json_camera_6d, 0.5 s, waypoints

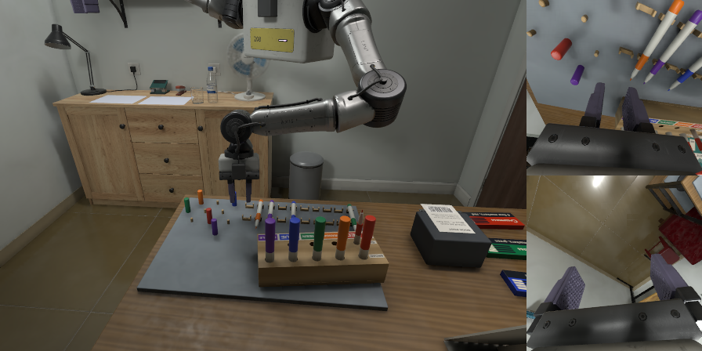R -532 -500 897, 0 88 47, 71 33 -63, 94. L -57 50 749, 1 95 30, 100 -2 4, 28. Camera 1279, 0 -88 -47
{"right": {"position": [-0.532, -0.500, 0.897], "rotation": [0.709, -0.330, 0.623, 0.705, 0.329, -0.628], "gripper": 0.094}, "left": {"position": [-0.057, 0.050, 0.749], "rotation": [-0.041, -0.300, 0.953, 0.999, -0.022, 0.037], "gripper": 0.028}}

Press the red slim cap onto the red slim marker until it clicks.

{"right": {"position": [-0.532, -0.500, 0.897], "rotation": [0.709, -0.330, 0.624, 0.706, 0.328, -0.628], "gripper": 0.094}, "left": {"position": [-0.144, 0.072, 0.776], "rotation": [-0.041, -0.469, 0.882, 0.999, -0.020, 0.036], "gripper": 0.028}}
